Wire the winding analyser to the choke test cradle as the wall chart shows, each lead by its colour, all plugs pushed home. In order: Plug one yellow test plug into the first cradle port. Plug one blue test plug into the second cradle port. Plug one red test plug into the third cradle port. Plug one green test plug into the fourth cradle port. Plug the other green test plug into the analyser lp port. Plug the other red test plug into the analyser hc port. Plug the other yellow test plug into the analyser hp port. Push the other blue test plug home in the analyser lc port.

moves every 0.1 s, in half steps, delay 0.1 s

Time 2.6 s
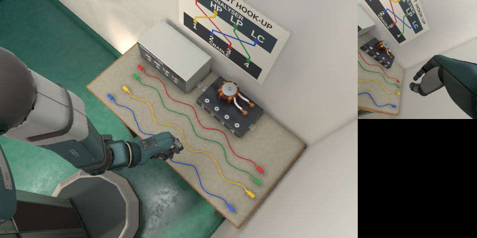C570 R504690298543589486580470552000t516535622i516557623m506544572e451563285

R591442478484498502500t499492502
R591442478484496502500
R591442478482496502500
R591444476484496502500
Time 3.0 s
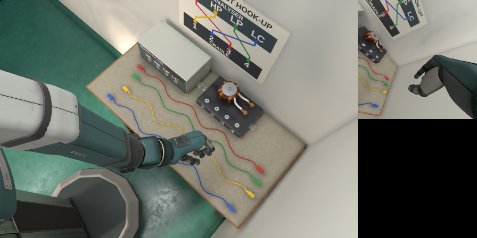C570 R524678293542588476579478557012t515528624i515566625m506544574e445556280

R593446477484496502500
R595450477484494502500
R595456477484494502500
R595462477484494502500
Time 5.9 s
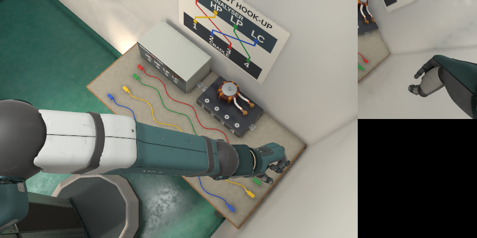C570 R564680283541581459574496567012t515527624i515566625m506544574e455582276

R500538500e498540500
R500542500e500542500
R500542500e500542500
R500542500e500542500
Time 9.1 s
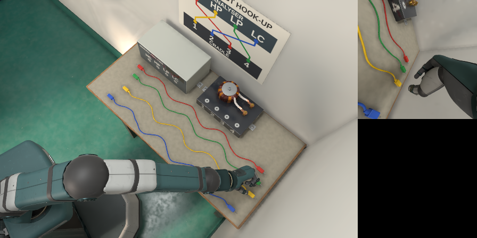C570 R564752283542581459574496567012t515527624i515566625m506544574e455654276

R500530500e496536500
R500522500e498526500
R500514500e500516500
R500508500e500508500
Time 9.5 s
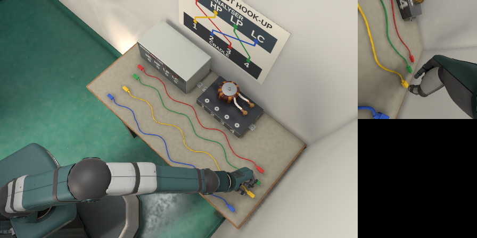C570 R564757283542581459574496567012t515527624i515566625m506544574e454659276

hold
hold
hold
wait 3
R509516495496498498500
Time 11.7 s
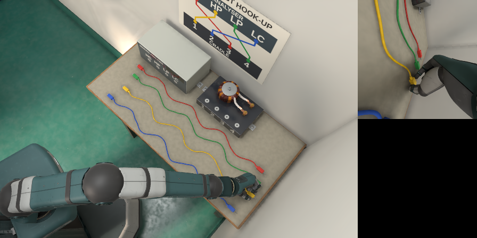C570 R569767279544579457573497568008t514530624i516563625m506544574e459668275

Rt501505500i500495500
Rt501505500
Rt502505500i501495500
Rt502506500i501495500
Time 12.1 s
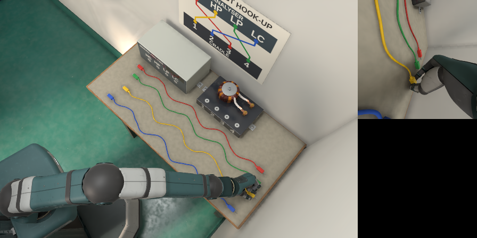C570 R569767279544579457573497568003t513533625i516559626m506544574e459668275

Rt502503499i501497499
Rt502508497i501493497m500500498
Rt503512496i502489496m500500497
Rt502513496i502488496m500500497
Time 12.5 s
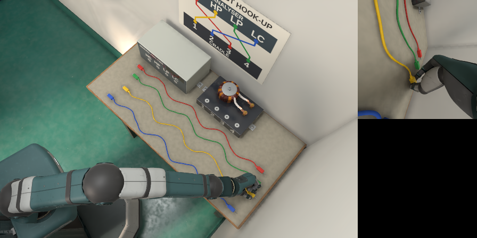C570 R569767279544579457573497568001t514535624i516558625m506544573e459668275

R500500502502500500500i502487495m500500497
R499484506508506501500m500500497
R499466510514510500500m500500497
R496450518522514499500t501509498i501492498m500500497
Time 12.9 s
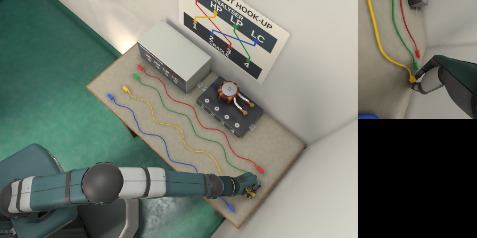C570 R569762281542582460576491564001t514535624i516557625m506544569e458666275

R495444524528518499500t501505499i501495499m500500497
R495450528532520502500m500500497
R494460532532520502500i501494498
R494472538532518502500
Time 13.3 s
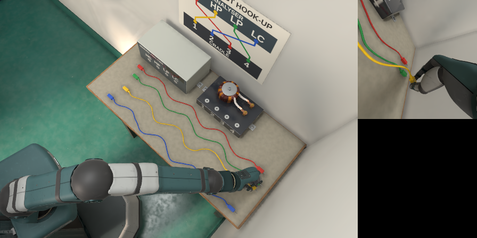C570 R568753287538589472584480551002t514534625i516558626m506544566e454660276

R493480541532518502500
R493484543534518502500
R491486543534518502500
R491486541534518502500t501507498i501493498
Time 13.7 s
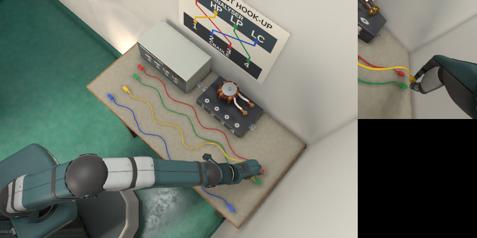C570 R566750296534594490590471533002t514534625i516558626m506544565e452658278

R491486541534518502500t501506498i501494498
R491486543534516502500
R491488543534516504500
R491488543534516504500
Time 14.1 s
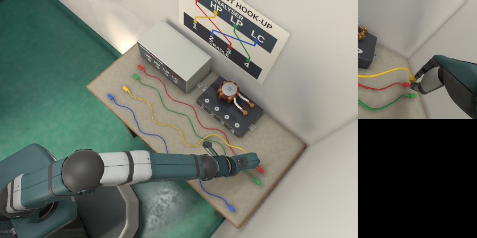C570 R564747307532594511594467511002t514534624i516558625m506544565e450656280

R491488543534516504500
R491486541534516504500
R491486541534516504500
R491488543534516506500
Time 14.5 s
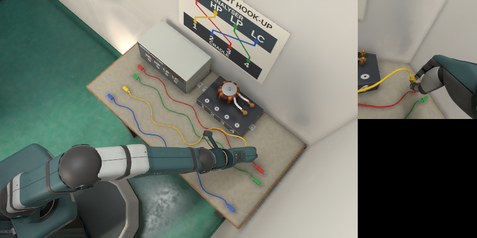C570 R562744317531590531595470491002t514534624i516558625m506544565e449655283

R491490543534516506500
R491488543534514506500
R491488543534514506500
R491490543536514506500
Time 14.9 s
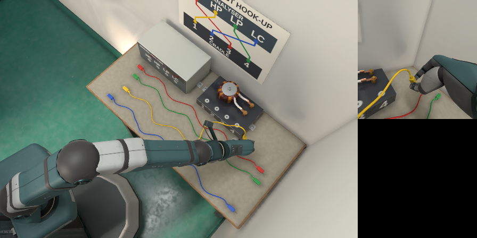C570 R561741325532583546594477476002t514534624i516558625m506544565e448654286

R491492543536514506500
R491494543533514508500
R491496543531512508500
R491500541529510507500
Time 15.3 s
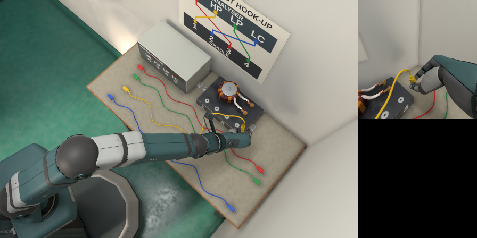C570 R559739336534570564592491461002t514534624i516558625m506544565e447655289

R492504535525510507500
R493506527520506504500
R496504520514504504500
R499502510
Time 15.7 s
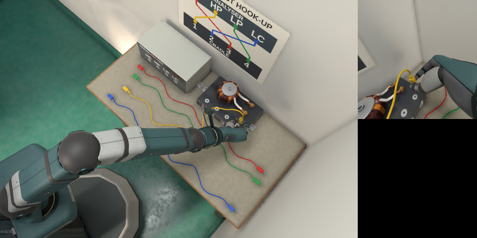C570 R558740341534562570590500456002t514534624i516558625m506544565e447656291

hold
hold
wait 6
R480502518502496500500
R457506539502492498500
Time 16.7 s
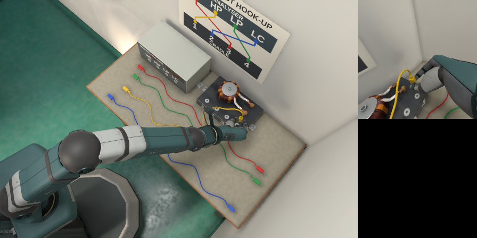C570 R557740342534562571590500456002t514534624i516558625m506544565e447656292

R439508557502488498500
R429512570502486500500
R425514576502484500500
R425516576502484498500
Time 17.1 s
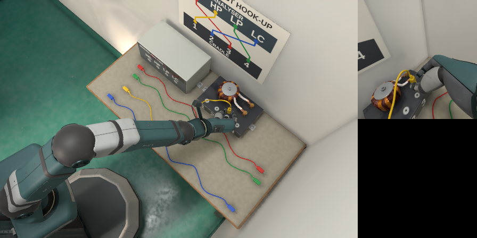C570 R542743356528561575594500465002t514534624i516558625m506544565e442653296

R434522565502486500500t501507498
R445528554502490500500t501506498
R463532538502492500500
R477530524
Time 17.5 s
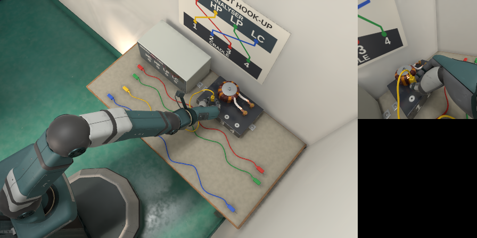C570 R531748367522559577596500473002t514534624i516558625m506544565e440654302

R488518513
hold
R498500502500500500500
hold
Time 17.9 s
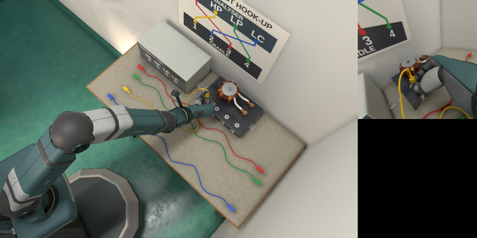C570 R529750369521559578597500474002t514534624i516558625m506544565e441655303

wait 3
R502502500498500500500
R502506500
R502508500496498502500
R500508500
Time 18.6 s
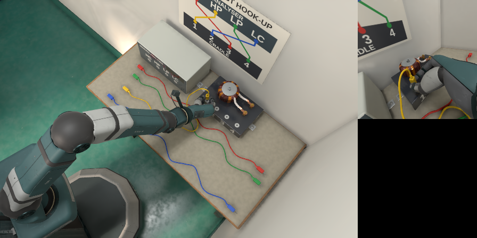C570 R529752369520561577597500475002t514534624i516558625m506544565e441656303

R500510500
R500512500
R500510500
R500508500
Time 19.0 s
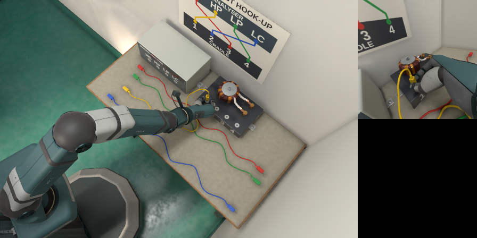C570 R529754369520561577597500475002t515534624i516558625m506544565e442657304

R500506500
hold
Rt499507499i501493498
Rt499508498i501492497m500500499
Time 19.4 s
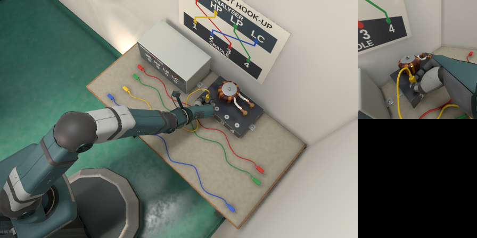C570 R529754369520561577597500475002t515534624i516558625m506544565e442657304

Rt499510497i501491497m500501498
Rt500511497i502490497
Rt500513496i502489496
Ri502488496m500500499
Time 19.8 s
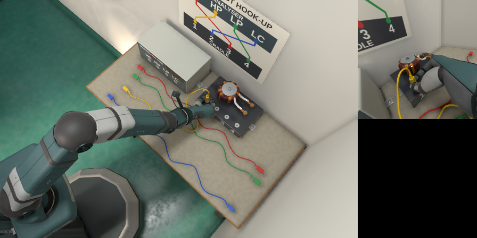C570 R529754369520561577597500475002t515535624i517557625m506545563e442657304

Rt501516495i502485494
Rt502525490i504476489m500500501
Rt503531486i505471485m500500501
R502504500i506471484m500499500
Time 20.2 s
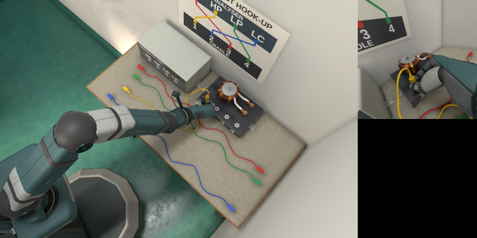C570 R529754369520561577597500475001t514535624i516557625m507545564e442657304

R502506498502502498500t503531486i506470484m500500499
R502508498504502498500
R502510498504502498500
R502514500
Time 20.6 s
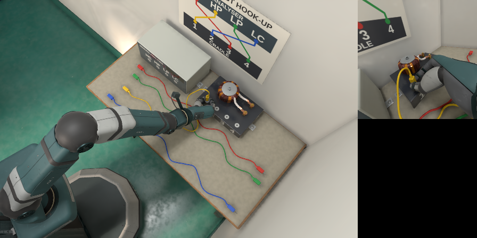C570 R529755369521559578597500474001t514535624i516556625m507545563e443658304

R500518500502502500500
R500518500
R500522500
R500524500
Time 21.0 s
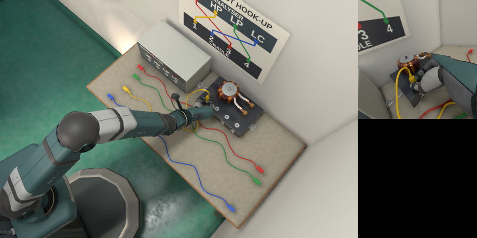C570 R529756369522557579596499474000t516535624i516556625m507545563e444659305

R500524500498500502500
R500524502
R500524502
R500524502t503531485
